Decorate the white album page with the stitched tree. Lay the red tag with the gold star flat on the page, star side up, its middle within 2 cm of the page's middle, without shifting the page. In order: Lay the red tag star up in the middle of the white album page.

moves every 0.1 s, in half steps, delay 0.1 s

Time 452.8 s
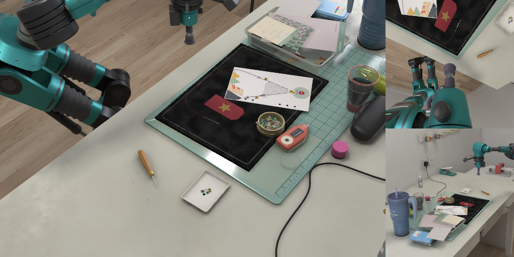C547 R497663471500600500506500400040e429632450

hold
R508510500
R518524500
R533544500
R543564500
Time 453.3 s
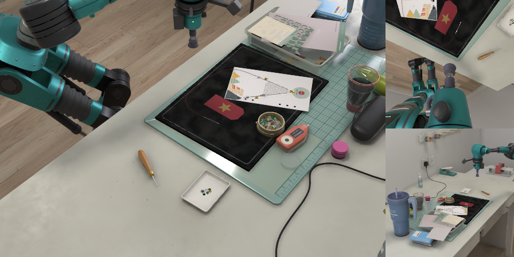C547 R500666471500600500506500400040e430631450

R547578499
R547584499
R543588500
R539590501
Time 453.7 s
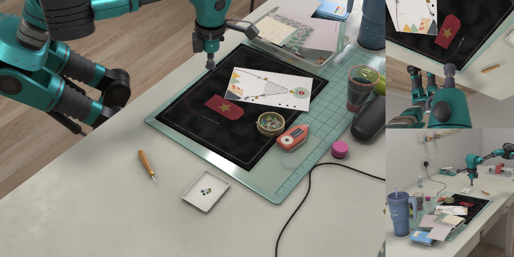C547 R510684471499600500506500400040e439630452

R535586500
R527582500
R518568500
R512548499
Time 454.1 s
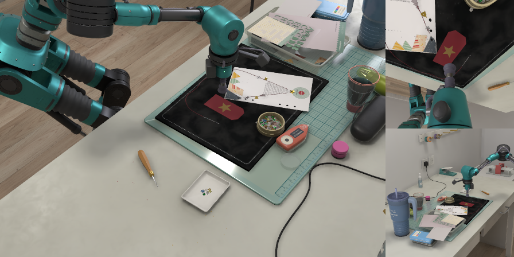C547 R517702471499600500506500400040e449632456

R506528499
R502512500
hold
hold
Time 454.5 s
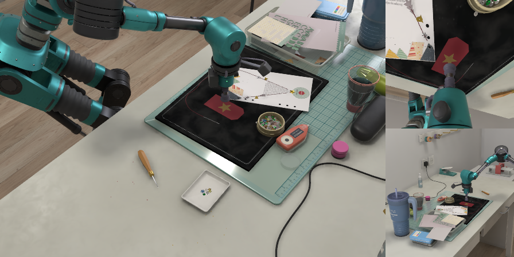C547 R518707471500600500506500400040e452633456

R500514500
R500530502500500500460
R500534500
R500530500
R500522500
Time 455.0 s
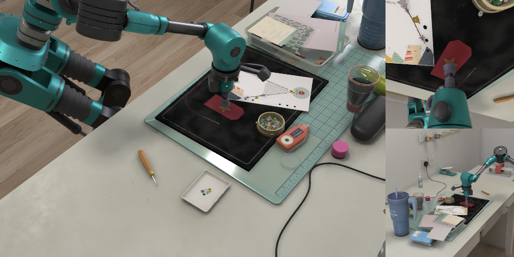C547 R518712471500600500506500400040e454635457

R500514500
hold
R500504500
hold
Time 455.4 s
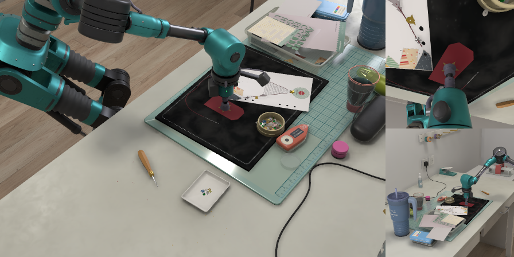C547 R518715471500600500506500400000e455635457

hold
hold
R500484500
R504464501
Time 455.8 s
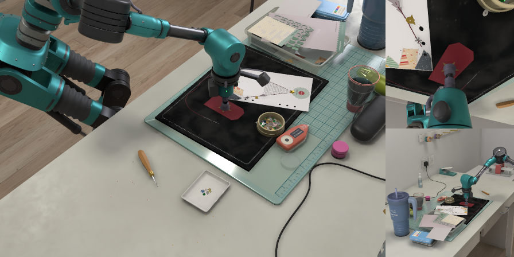C547 R518716471500600500506500400000e455635457

R530448515
R559444531
R578460543
R590484550
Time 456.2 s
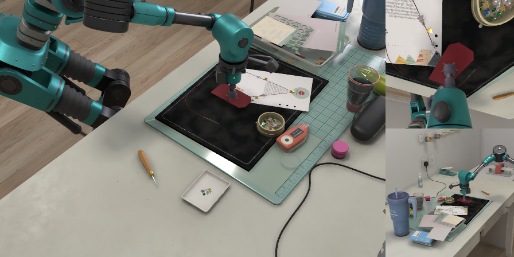C547 R524706475500600500506500400000e459631461

R590508550
R581522546e574532560
R560528535e551542539
R538528520e529540520
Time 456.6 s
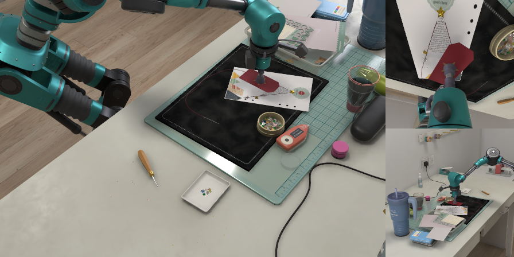C547 R543706486499600500506500400000e476633476

R518518508e514526507
Re502506501
hold
hold
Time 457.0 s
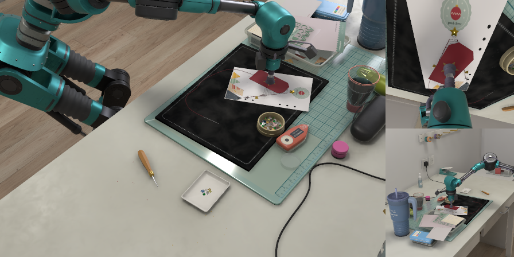C547 R548710489500600500506500400000e481639479

hold
hold
hold
R500500498
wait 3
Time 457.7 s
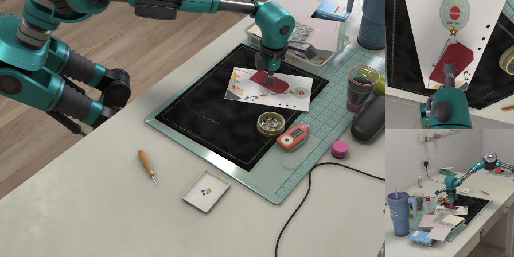C547 R548710488500600500506500400000e481639479

R498516500e498516492
R498532500e502528491
R500528500e501520496
R502516500e502508501
R500508500e502504501
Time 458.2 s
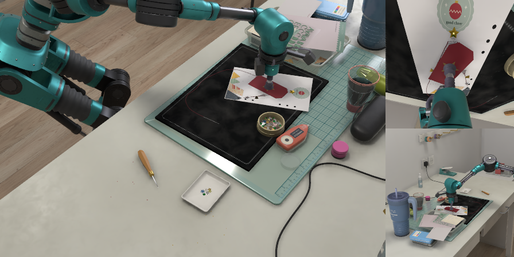C547 R548714488500600500506500400000e481643477

Re498502499
hold
hold
R500502500500500500530
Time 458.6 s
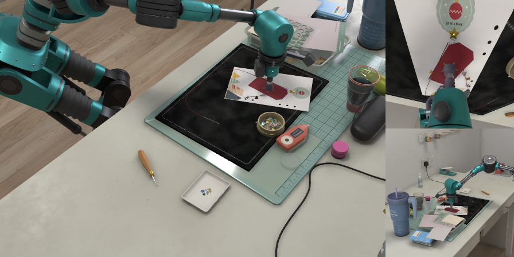C547 R548715488500600500506500400000e481643477

hold
hold
hold
R500500500
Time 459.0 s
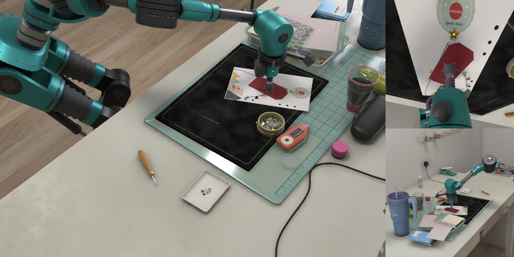C547 R548715488500600500506500400040e481643477

hold
R500498500
R500490500
R500480500
R498462500
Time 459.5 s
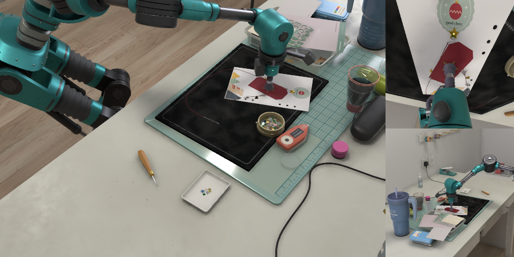C547 R548714488500600500506500400040e481643477

R494444501
R488430503
R481422505
R477428508
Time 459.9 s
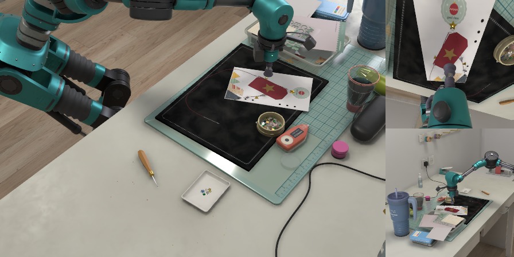C547 R546701489500600500506500400040e478637476

R477442508
R482464504
hold
hold
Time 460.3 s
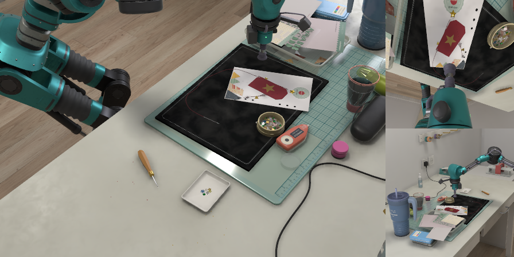C547 R542690490500600500506500400040e472631472

hold
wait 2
R500500502
hold
R502500501
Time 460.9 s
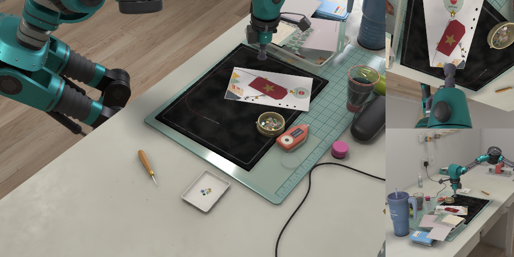C547 R542690490500600500506500400040e472631473

hold
hold
hold
hold
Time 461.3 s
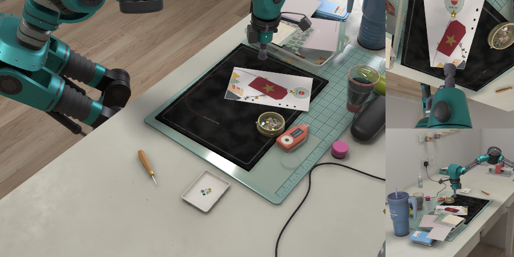C547 R542690490500600500506500400040e473631473

hold
hold
hold
hold
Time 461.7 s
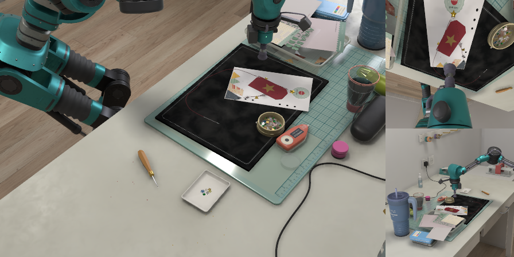C547 R542690490500600500506500400040e473631473

hold
hold
hold
hold
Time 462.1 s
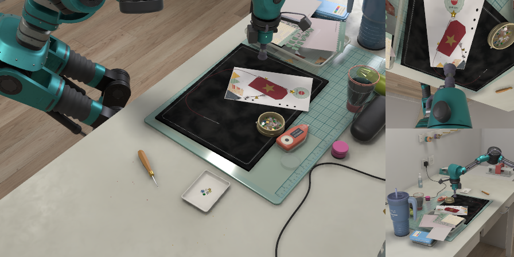C547 R542690490500600500506500400040e473631473

done
